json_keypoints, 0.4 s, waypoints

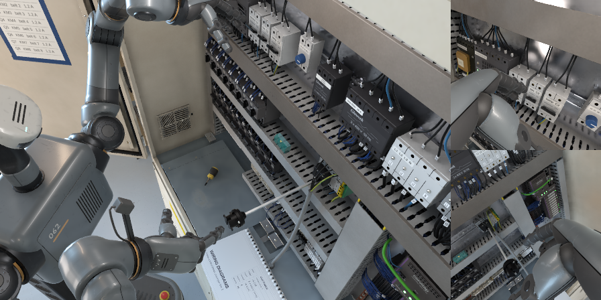R 446 -10 1357, -12 80 -58, 97 -3 -25, 63, tips 17 -8 123, 28 100 125, 6 44 75, -13 40 67. L 405 410 1516, 73 5 -68, 7 -100 0, 96, tips 17 13 122, 29 -106 124, 6 -107 125, -18 -107 121. Camera 615 -295 1974, -20 61 -77, 95 30 -2
{"right": {"points": [460.5, -106.2, 1427.0, 405.6, -8.5, 1367.1, 486.4, -11.3, 1346.6], "thumb": [17.0, -8.1, 123.3], "index": [28.4, 99.6, 125.3], "middle": [5.6, 43.9, 74.9], "ring": [-13.1, 40.2, 66.7]}, "left": {"points": [317.4, 404.1, 1597.4, 409.1, 351.8, 1516.0, 401.4, 467.5, 1515.6], "thumb": [16.8, 12.6, 122.0], "index": [29.1, -105.9, 123.5], "middle": [5.6, -106.9, 124.6], "ring": [-18.0, -107.0, 121.0]}}

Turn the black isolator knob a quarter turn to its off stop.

{"right": {"points": [459.0, -112.2, 1372.9, 420.4, 3.2, 1343.7, 478.3, -9.5, 1304.0], "thumb": [16.9, -6.5, 123.7], "index": [28.1, 95.6, 124.8], "middle": [5.6, 43.8, 75.3], "ring": [-13.1, 40.4, 66.6]}, "left": {"points": [317.3, 404.0, 1597.5, 409.0, 351.7, 1516.1, 401.4, 467.4, 1515.7]}}
